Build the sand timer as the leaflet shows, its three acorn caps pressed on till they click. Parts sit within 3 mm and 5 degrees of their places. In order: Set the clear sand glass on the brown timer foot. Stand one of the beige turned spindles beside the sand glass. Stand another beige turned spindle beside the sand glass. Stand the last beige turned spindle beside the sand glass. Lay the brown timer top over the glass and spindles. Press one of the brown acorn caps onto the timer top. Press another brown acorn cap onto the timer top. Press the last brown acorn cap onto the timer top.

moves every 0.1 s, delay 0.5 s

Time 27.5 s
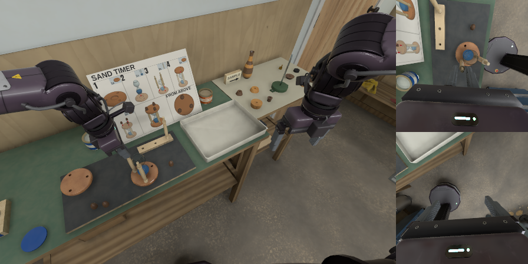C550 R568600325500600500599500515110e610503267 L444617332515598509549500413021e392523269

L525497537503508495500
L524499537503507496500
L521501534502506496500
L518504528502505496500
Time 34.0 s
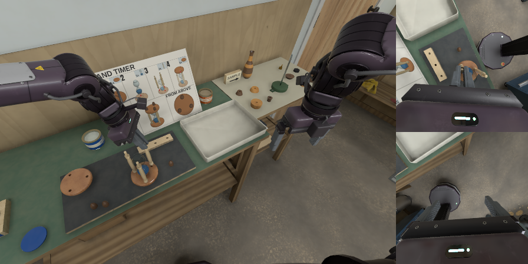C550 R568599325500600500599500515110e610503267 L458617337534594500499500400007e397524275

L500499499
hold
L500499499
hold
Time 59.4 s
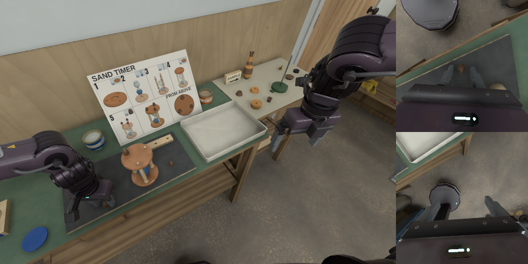C550 R568600325500600500599500515110e610503268 L425650302500600500400500501040e379545256

hold
hold
hold
L501497500
L501486500
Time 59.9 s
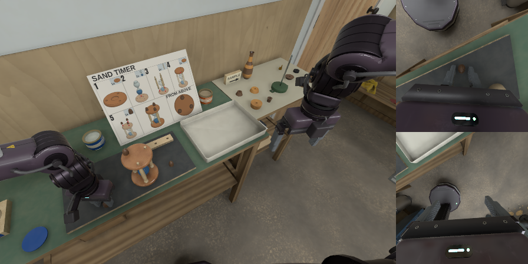C550 R568600325500600500599500515110e610503268 L425650302500600500400500501017e379545256

L503474500500501500500
L512465504500506500500
L521460508500511500500
L528460510500514500500e514479519
L531462511500515500500e519470522
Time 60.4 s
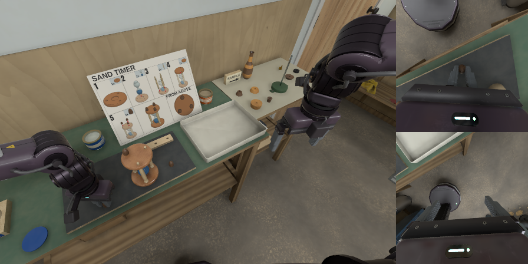C550 R568600325500600500599500515110e610503268 L425649302500600500400500501016e378544256

L531463513499516500500e523468523
L532464516500516500500e527467523
L531470520500515500500e530472523
L529476524500514500500
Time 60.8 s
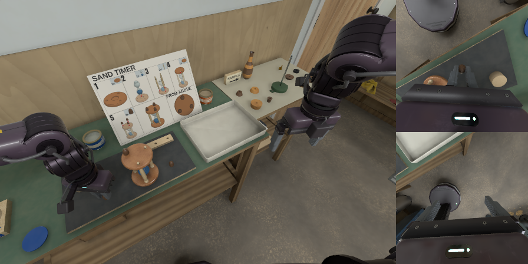C550 R568600325500600500599500515110e610503268 L431633305500600501401500512016e381537260

L523484521500511500500
L516491516500508499500
L508500509500505499500
L503505504
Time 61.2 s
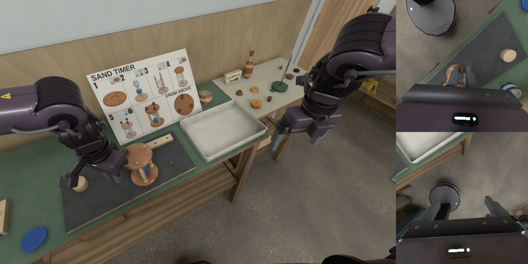C550 R568600325500600500599500515110e610503267 L447616313500600500408500538016e392522269

L500505501501501500500
L500502499
hold
L500500499
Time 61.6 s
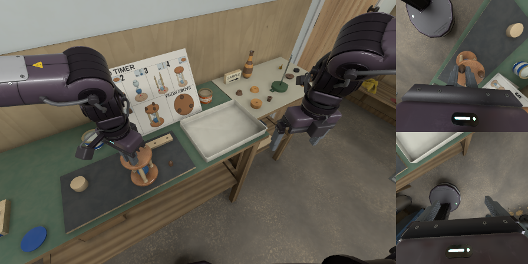C550 R568599325500600500599500515110e610503267 L455611321500600499414500550016e400519275

hold
hold
hold
L499501499
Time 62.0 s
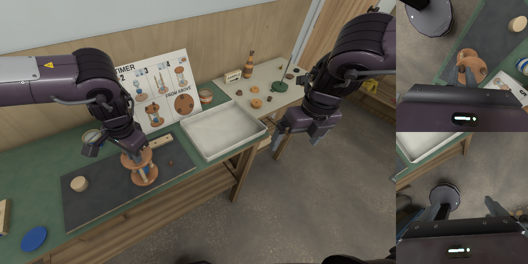C550 R568599325500600500599500515110e610503267 L455613321500600500414500551016e401520276

L499503499
L499504498
L499504499
L499505499
L499505498
L499505498
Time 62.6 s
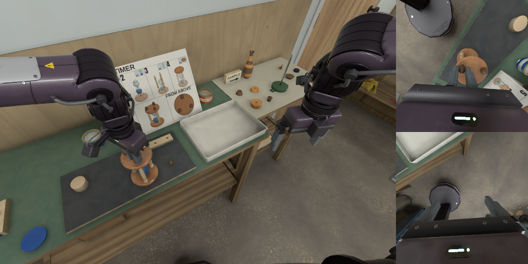C550 R568599325500600500599500515110e610503267 L455614322500600500414500551016e401521276

L499505499
L499506498
L499508498
L498511499
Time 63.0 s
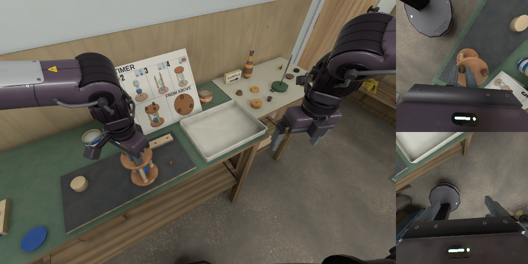C550 R568599325500600500599500515110e610503267 L455616321500600500414500551016e401522277

L498512499
L499500499
hold
hold
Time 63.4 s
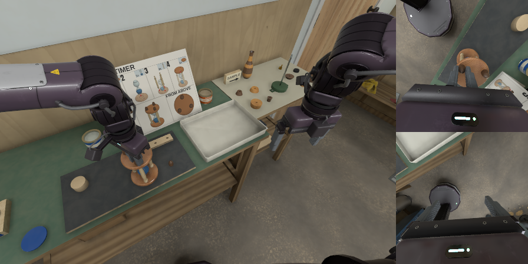C549 R568599325500600500599500515110e610503268 L455617322500600501414500551016e401522278

hold
L499500497
hold
hold
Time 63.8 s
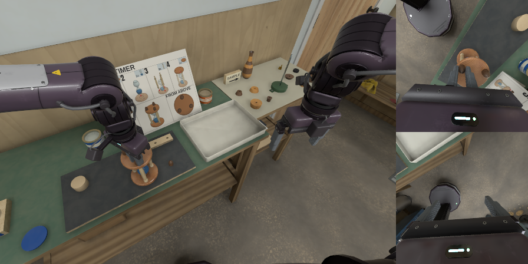C550 R568600325500600500599500515110e609503268 L455616322500600501414500551016e401522278

L498500498500500500524
hold
hold
hold
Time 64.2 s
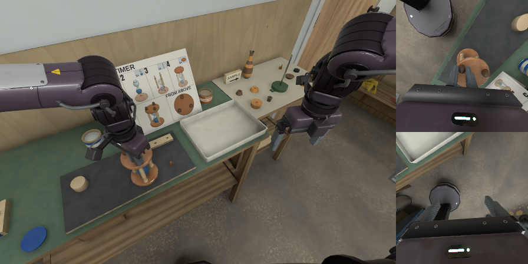C550 R568599325500600500599500515110e610503267 L455617322500600500414500551016e401522277

hold
hold
hold
hold
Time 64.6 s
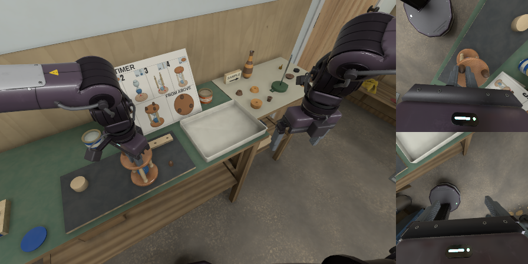C550 R568599325500600500599500515110e610503267 L455617321500600501414500551016e400522277

L500497499
L500487500
L504480503499501500500e510484500
L515488513497504502500e529483513
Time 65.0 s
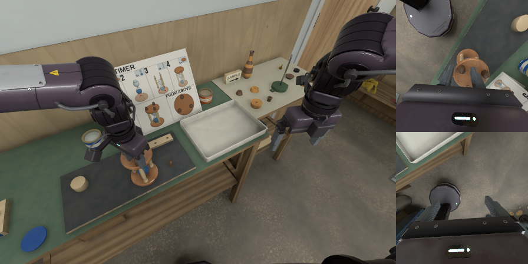C550 R568599325500600500599500515110e610503267 L455617321500600500414500551040e400522277

L526501523496507503500e546493527
L532511528495509504500
L531516528495510504500
L526521523496509503500
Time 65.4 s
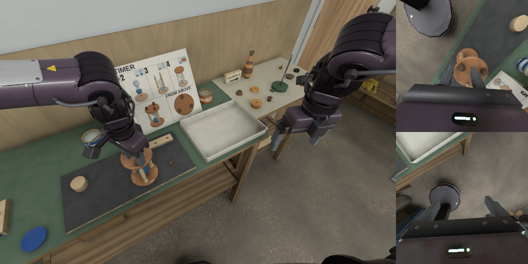C550 R568599325500600500599500515110e610503267 L457611323500600499415500552040e402519277

L519525517497508503500
L511528510497507503500
L505531505498505502500
L502534501499503501500
